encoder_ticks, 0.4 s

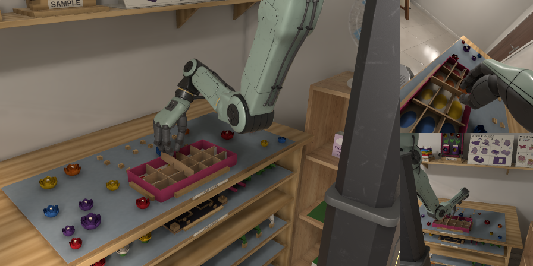R joints 26 17 83 37 -109 -99, 526 -95 954, 0 0 -100, 13 99 0, 13, tips 19 40 149, 31 72 150, 8 72 149, -13 48 80. Torso joints 824. Base. Camera -256 697 1506, 59 -70 -41, -77 -64 0
2344,2245,2988,2471,809,924,13,19,40,149,31,72,150,8,72,149,-13,48,80,824,0,0,2048

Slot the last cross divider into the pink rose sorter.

2345,2241,2993,2471,808,924,0,19,48,149,31,64,150,8,66,149,-13,48,80,824,0,0,2048
